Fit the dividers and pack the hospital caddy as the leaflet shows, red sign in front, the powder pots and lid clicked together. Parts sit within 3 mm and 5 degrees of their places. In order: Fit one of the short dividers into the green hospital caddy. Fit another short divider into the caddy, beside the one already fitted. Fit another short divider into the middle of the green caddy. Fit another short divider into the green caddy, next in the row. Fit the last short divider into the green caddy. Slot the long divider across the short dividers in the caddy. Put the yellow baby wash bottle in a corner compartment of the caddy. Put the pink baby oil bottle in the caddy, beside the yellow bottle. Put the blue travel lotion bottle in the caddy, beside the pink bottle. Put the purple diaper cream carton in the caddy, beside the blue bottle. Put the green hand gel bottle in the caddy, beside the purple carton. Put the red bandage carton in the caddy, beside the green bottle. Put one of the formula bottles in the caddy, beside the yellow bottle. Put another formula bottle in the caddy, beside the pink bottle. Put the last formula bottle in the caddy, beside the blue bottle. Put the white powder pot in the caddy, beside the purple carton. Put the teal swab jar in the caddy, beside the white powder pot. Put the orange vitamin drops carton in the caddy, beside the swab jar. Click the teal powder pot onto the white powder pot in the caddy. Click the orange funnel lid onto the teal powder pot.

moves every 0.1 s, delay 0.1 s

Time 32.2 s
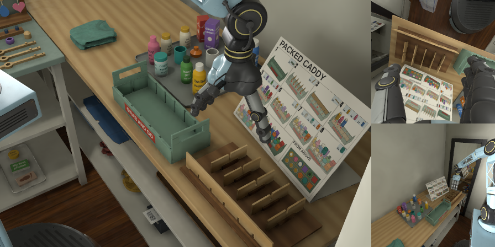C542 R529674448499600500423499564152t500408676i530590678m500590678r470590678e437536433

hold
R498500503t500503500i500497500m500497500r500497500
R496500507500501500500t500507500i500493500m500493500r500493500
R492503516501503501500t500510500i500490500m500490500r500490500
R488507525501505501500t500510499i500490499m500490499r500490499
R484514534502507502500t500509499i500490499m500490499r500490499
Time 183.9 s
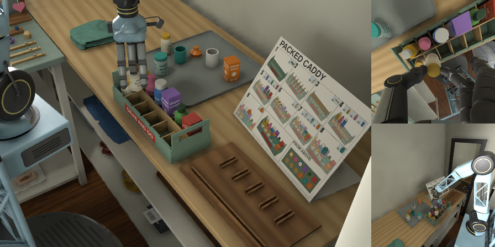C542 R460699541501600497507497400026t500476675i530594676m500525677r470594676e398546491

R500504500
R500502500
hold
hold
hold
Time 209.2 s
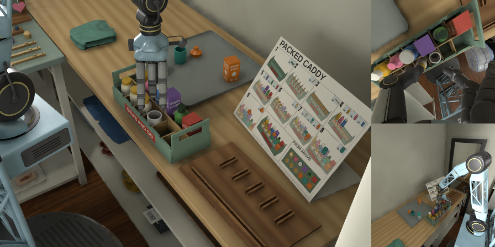C542 R477700521499600492504492400049t500463676i530625657m500536678r470625657e405548493

R502492563501497507500t500493500
R502499565501497507500
R502501565501496507500
R501503565502496507500e524516535
R502508565502496507500e525519536
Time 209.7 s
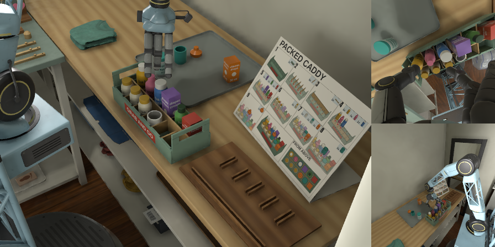C542 R478696552489599492511493401064t500455676i530625657m500543678r470625657e411552506

R502515562502497506500
R502523560501497506500
R501528556501497506500
R501529550502498505500
R501525541502498504500
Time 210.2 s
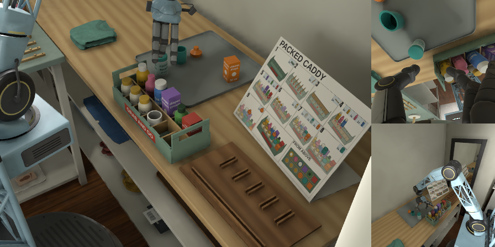C542 R478705582478597492517496402064t500455676i530625657m500543678r470625657e423564526

R500519529502499503500
R500515515
R500510505
R500505501501500500500
hold
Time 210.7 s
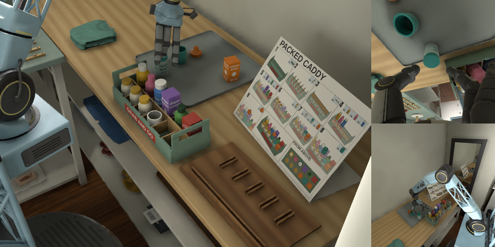C542 R478713592475597493518498402064t500455676i530625657m500543678r470625657e430572536

hold
R500500500
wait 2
R500505500
R500510501t500502500m500498500
R501516501t500505500m500495500
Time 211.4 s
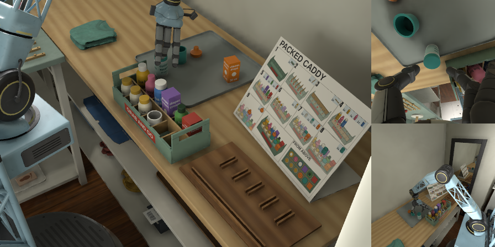C542 R478715593475597494518498402064t500455676i530625657m500543678r470625657e430573536

R501517501
R500516500t500505500m500495500
R500513500t500505500m500495500
Rt500505500m500495500
R500503500t500505500m500495500
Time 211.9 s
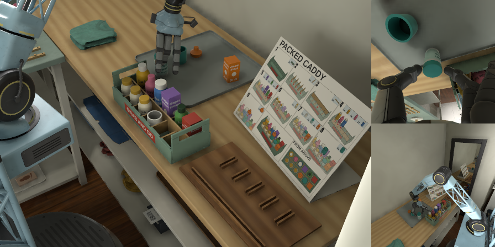C542 R479722593475597493518498402052t500461676i530625657m500536678r470625657e433576539

Rt500505500m500495500
Rt500505500m500495500
Rt500504499i500499500m500494498
R500497500t500513496i500496503m500479493r500496503
R500492499t500522493i500493506m500466487r500493506
R500482497500502500500t500525491i500492506m500463485r500493506
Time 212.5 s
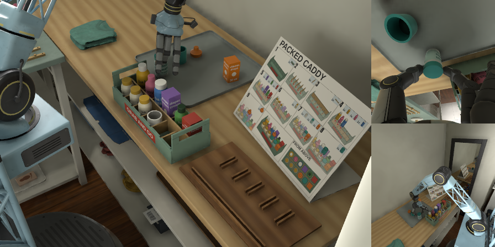C542 R479722593475597494518498402043t500465676i530623658m500532678r470624658e433577540

R500471494500504500500t500525491i500492506m500463485r500492506
R501459491500506500500i500492506m500463485r500492506
R502448487500508500500i500492505r500492506
R502442482500512500500i500492505r500492505
R501441475500516501500i500492505r500492505
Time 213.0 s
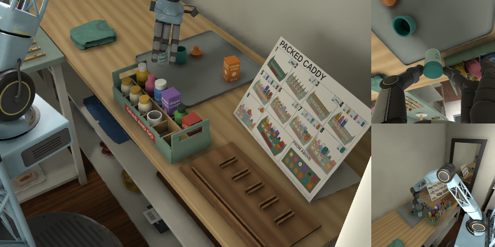C542 R479706590475597496510498401041t500467675i530612667m500531677r470612667e427568531

R502448465500523501500i500492505r500493504
R503458454500530501500i500492505r500492504
R504472445500535501500i500491504
R504486441500538501500i500493503r500494503
R504496440499539501500i500495502r500494503
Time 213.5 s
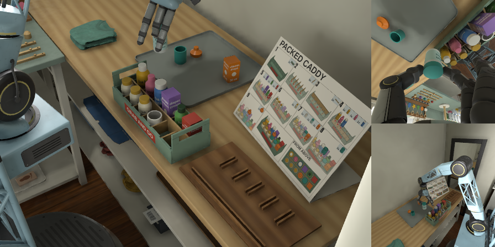C542 R480683571476597508467499406041t500467675i530599674m500531677r470600674e415555511

R503500440499540501500
R503500441499539500500
R503500440500539500500
R503499452500531500500
R501499472499518500500
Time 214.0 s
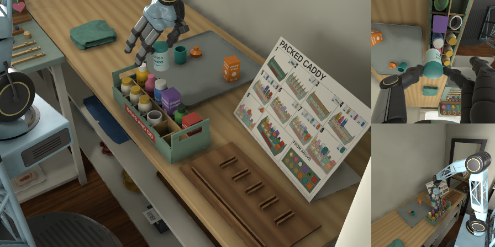C542 R482682541485597522414499448041t500467675i530595676m500531677r470595676e404547491

R501500490498507500500
R500501497499503500500
R500500496499502500500
R500500496499502500500
R501500496499502500500
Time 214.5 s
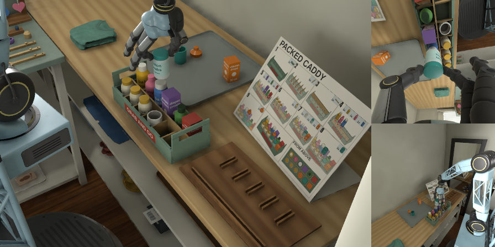C542 R482682533490597524406498466041t500467675i530595676m500531677r470595676e401546486

R501500496500503500500
R501499495500503500500
R500499495500503500500
R500500495500503500500
R500500495500503500500
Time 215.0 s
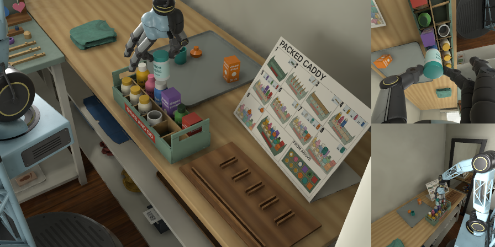C542 R483682531491597523405498470041t500467675i530595676m500531677r470595676e400546485

R500500496500503500500
R500500496500503500500
R500500496500503500500
R500500495500503500500
R500500495500503500500
